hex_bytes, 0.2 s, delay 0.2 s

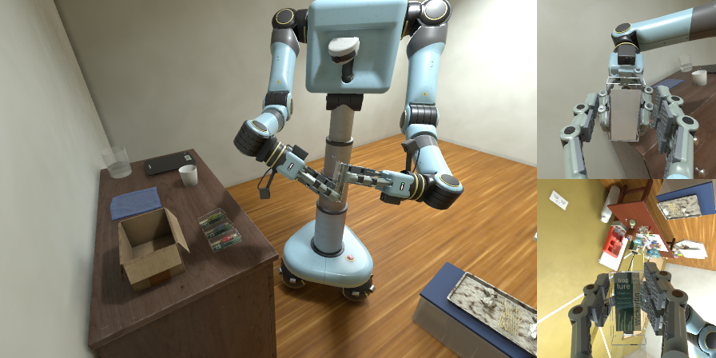R 138 325 480, 80 55 -23, 3 36 93, 42. L 166 283 497, -98 -18 9, 2 35 94, 64. Camera 514, -2 50 86, 100 4 0

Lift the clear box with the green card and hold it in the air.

800800800800800800A07800800800800800800627
